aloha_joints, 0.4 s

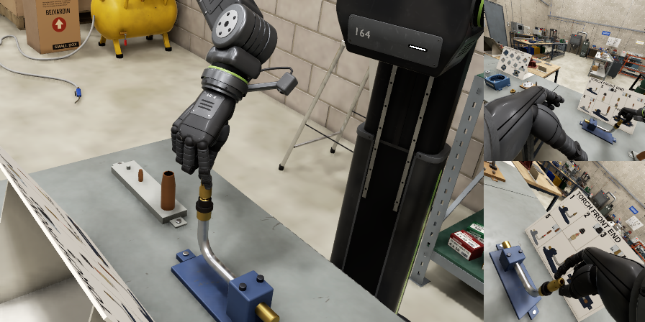R joints 99 16 -109 76 -111 56 -115, 647 -22 177, -1 0 -100, 99 11 -1, 0, tips 3 31 105, 23 46 105, 6 37 61, -8 34 54, -18 34 49. L joints 59 117 -40 134 110 -39 72, 399 313 401, 32 -71 -63, -89 -45 6, 81, tips 13 10 103, 18 -89 104, 3 -89 105, -11 -90 102, -24 -88 86. Torso joints 825. Base. Camera 1141 381 570, -71 -50 -49, -61 79 9
[1.030, 2.044, -0.692, 2.332, 1.925, -0.676, 1.262, 1.00, 0.013, 0.010, 0.103, 0.018, -0.089, 0.104, 0.003, -0.089, 0.105, -0.011, -0.090, 0.102, -0.024, -0.088, 0.086, 1.721, 0.279, -1.907, 1.320, -1.945, 0.971, -2.012, 0.00, 0.003, 0.031, 0.105, 0.023, 0.046, 0.105, 0.006, 0.037, 0.061, -0.008, 0.034, 0.054, -0.018, 0.034, 0.049, 0.825, 0.000, 0.000, 0.000]

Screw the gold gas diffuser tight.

[1.031, 2.044, -0.692, 2.332, 1.925, -0.676, 1.261, 1.00, 0.013, 0.010, 0.103, 0.018, -0.089, 0.104, 0.003, -0.089, 0.105, -0.011, -0.090, 0.102, -0.024, -0.088, 0.086, 1.721, 0.279, -1.906, 1.320, -1.945, 0.971, -2.012, 0.00, 0.012, 0.036, 0.103, 0.018, 0.040, 0.103, 0.006, 0.037, 0.061, -0.008, 0.034, 0.054, -0.018, 0.034, 0.049, 0.825, 0.000, 0.000, 0.000]
